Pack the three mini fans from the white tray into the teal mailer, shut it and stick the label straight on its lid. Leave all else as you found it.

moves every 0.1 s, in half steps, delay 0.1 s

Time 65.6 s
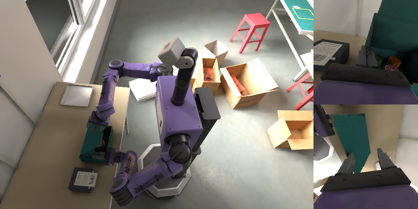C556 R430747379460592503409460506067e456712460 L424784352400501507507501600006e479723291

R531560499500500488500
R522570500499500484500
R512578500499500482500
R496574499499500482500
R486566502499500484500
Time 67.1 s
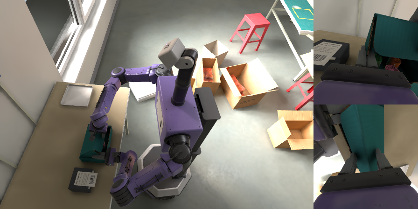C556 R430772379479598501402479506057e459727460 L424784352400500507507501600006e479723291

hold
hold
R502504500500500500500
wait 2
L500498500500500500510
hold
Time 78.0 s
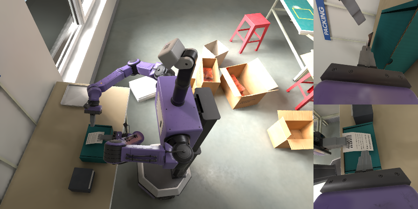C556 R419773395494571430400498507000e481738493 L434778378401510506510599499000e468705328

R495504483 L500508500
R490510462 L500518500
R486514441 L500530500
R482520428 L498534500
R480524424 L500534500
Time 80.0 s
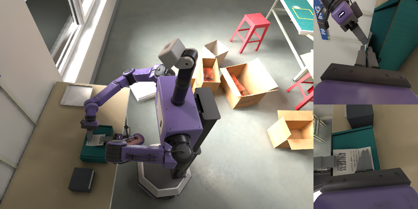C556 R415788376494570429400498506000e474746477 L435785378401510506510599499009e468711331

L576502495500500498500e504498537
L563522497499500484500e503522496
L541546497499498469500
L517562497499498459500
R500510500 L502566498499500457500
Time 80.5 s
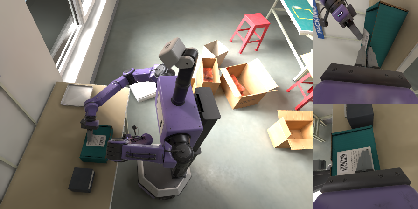C556 R415788376494570429400498506000e474745477 L449789377402521506521598499009e468712333

R512510500 L490552500498500465500
R527510498 L482536501498502475500
R545510497e519512517 L484518501498502486500
R559510498e523514520
R568510495 L498500500500500498500
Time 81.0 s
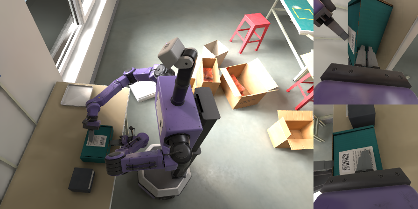C556 R418788376493570429400496507000e476746479 L447798377409540506540591498009e469718319

R568510495
R566510495
R566510495
R568510493
R564510495
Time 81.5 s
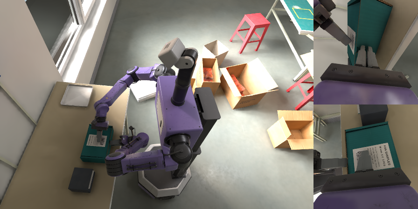C556 R431789376492570429400496507000e481747484 L447798377409541506541591498008e469718319

R548508494
R531508495
hold
hold
hold
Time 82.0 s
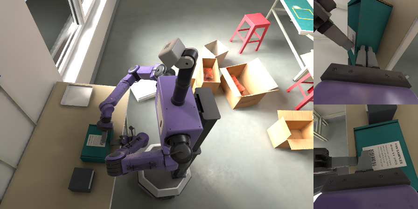C556 R437789375493570429400497507000e483748487 L447798377409541506541591498009e469718319

R504490499
R504470501500500498515 L498498498500500500506
R495446515498504498500e501484516 L507480493503498496500
R488430534496512499540e511478532 L516460487506496491517
R478430559494522499528e526474549 L514446476511490482500
R475436577492530501531e538464563 L506444466517486472517
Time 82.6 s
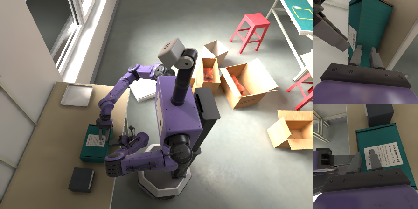C556 R437782377492570429400498509041e483745489 L448795376410542505542591499031e469716317

R469442586492536501500e541446572 L497446459520484467500
R469444588490536500518e540430574 L491448456522484465516
R470450580492532501500e536428565 L491448456522484463500
R477458567492526499500e530434552 L491448458522482465511
R485474542496516499500 L494452463519484469500
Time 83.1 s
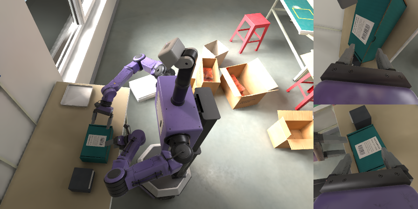C556 R431769395475566429406499533089e491734504 L447784368421562503561577517064e474708295

R492488521498508500500 L495460469516488474500
R497498506 L495476481511492484500
hold
L498498498
hold
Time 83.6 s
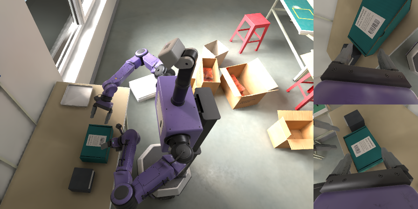C556 R429766400470564430408500540089e494728508 L446776362433574505572563530075e482705281

hold
hold
hold
R502498500
R502498500
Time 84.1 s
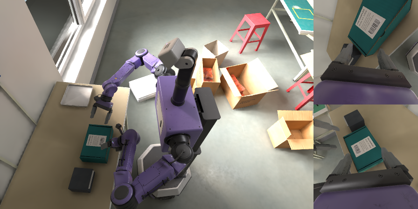C556 R429766400470564430408500539089e494729508 L446776362433574504571563530075e482705281

hold
hold
hold
hold
hold
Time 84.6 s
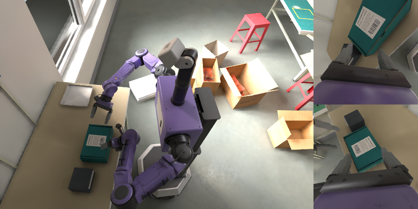C556 R429765400470564430408500539089e494728508 L446776362433574504571563530075e482705281

hold
hold
hold
hold
hold
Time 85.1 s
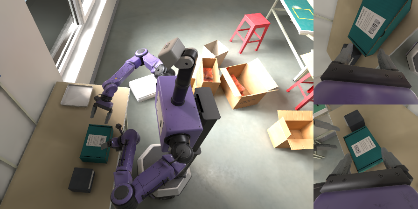C556 R429765400470564430408500539089e494728508 L446776362433574504571563530075e482705281

done
